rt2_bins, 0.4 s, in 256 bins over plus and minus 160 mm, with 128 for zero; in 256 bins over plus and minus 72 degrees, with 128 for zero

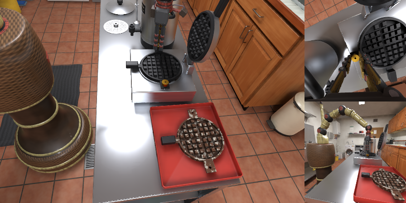R 703 -203 929, 1 0 -100, -57 -82 -1, 26. Camera 361 -826 1445, 29 51 -81, 92 -39 8

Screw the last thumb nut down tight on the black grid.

0 128 128 128 128 129 49 215
